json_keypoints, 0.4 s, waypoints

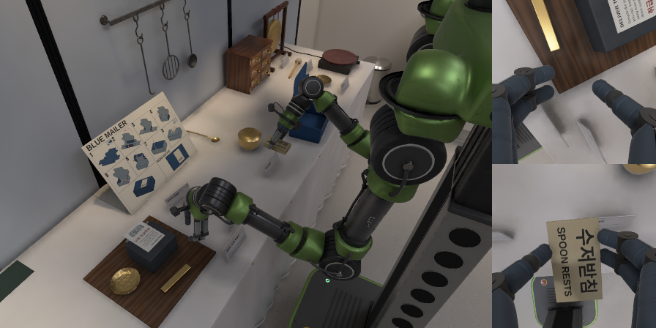R 476 -141 219, 37 0 -93, -1 -100 0, 46, tips 0 -31 145, 12 32 146, -12 32 146. L 543 298 168, 23 13 -96, 82 -56 12, 39, tips 0 28 145, 12 -28 146, -12 -28 146. Base. Camera 108 787 1006, 34 -66 -67, -88 -47 1
{"right": {"points": [431.8, -141.2, 330.8, 476.5, -108.6, 219.4, 476.0, -174.2, 219.2], "thumb": [0.0, -30.8, 144.6], "index": [11.5, 31.9, 146.1], "middle": [-11.5, 32.1, 146.5]}, "left": {"points": [515.6, 282.6, 283.7, 567.4, 282.0, 171.5, 518.9, 314.9, 164.5], "thumb": [0.0, 28.0, 144.9], "index": [11.5, -28.1, 146.0], "middle": [-11.5, -28.1, 146.2]}, "base": [0.0, 0.0, 0.000]}

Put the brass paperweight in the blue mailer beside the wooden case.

{"right": {"points": [431.7, -141.0, 331.2, 476.3, -115.9, 219.7, 475.9, -166.6, 219.7], "thumb": [0.0, -6.0, 136.6], "index": [11.5, 11.2, 140.3], "middle": [-11.5, 9.3, 140.5]}, "left": {"points": [548.9, 358.2, 256.5, 580.8, 354.8, 136.6, 518.3, 367.7, 136.5], "thumb": [0.0, 30.9, 144.9], "index": [11.5, -30.1, 146.3], "middle": [-11.5, -30.3, 146.4]}, "base": [-0.1, -0.1, 0.000]}
